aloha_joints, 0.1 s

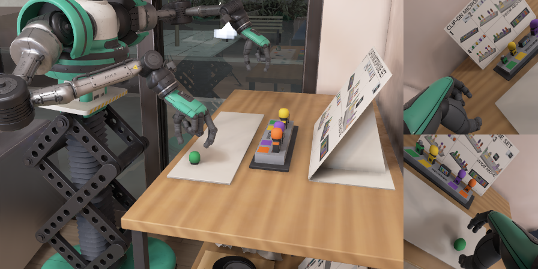R joints 22 67 -25 134 40 -76 51, 435 -237 929, 1 0 -100, 100 0 1, 55, tips 15 12 124, 24 82 125, 6 82 125, -10 41 66, -21 39 60. L joints 97 73 -86 116 -109 64 -143, 514 256 1026, 0 0 -100, -98 17 0, 28, tips 15 -17 124, 15 -77 125, 7 -43 74, -10 -40 66, -22 -39 60. Torso joints 269. Base. Camera 742 -1196 1312, -27 90 -34, 96 28 -1
[1.685, 1.266, -1.494, 2.017, -1.903, 1.114, -2.489, 0.30, 0.015, -0.017, 0.124, 0.015, -0.077, 0.125, 0.007, -0.043, 0.074, -0.010, -0.040, 0.066, -0.022, -0.039, 0.060, 0.386, 1.162, -0.434, 2.336, 0.703, -1.331, 0.887, 0.57, 0.015, 0.012, 0.124, 0.024, 0.082, 0.125, 0.006, 0.082, 0.125, -0.010, 0.041, 0.066, -0.021, 0.039, 0.060, 0.269, 0.000, 0.000, 0.000]

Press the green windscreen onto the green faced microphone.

[1.685, 1.266, -1.494, 2.017, -1.904, 1.114, -2.489, 0.29, 0.015, -0.017, 0.124, 0.015, -0.077, 0.125, 0.007, -0.043, 0.074, -0.010, -0.040, 0.066, -0.021, -0.039, 0.059, 0.382, 1.158, -0.439, 2.332, 0.696, -1.326, 0.887, 0.51, 0.015, 0.016, 0.124, 0.024, 0.078, 0.125, 0.006, 0.078, 0.125, -0.010, 0.041, 0.066, -0.021, 0.039, 0.060, 0.269, 0.000, 0.000, 0.000]
